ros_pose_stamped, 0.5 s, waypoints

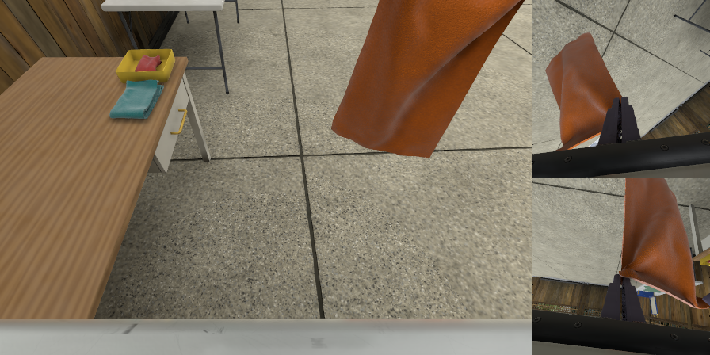R 543 -398 1296, 81 3 -58, -4 100 0, 5. L 589 -181 1297, 64 -28 -71, 68 64 35, 3. Base. Head 0 55. Camera 142 0 1352, 58 0 -81, 0 -100 0
right_pose: {position: {x: 0.5432, y: -0.3978, z: 1.2955}, orientation: {x: -0.016, y: 0.890, z: 0.010, w: 0.456}}
right_gripper: {position: 0.0046}
left_pose: {position: {x: 0.5889, y: -0.1806, z: 1.2965}, orientation: {x: 0.421, y: 0.824, z: 0.022, w: 0.378}}
left_gripper: {position: 0.0030}
base: {forward: 0.0000, left: 0.0000, turn_left: 0.000}
head: {pan: 0.001, tilt: 0.952}

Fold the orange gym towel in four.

right_pose: {position: {x: 0.5437, y: -0.3977, z: 1.2954}, orientation: {x: -0.015, y: 0.890, z: 0.009, w: 0.456}}
right_gripper: {position: 0.0028}
left_pose: {position: {x: 0.5893, y: -0.1806, z: 1.2963}, orientation: {x: 0.422, y: 0.824, z: 0.021, w: 0.378}}
left_gripper: {position: 0.0025}
base: {forward: 0.1403, left: -0.0001, turn_left: -0.002}
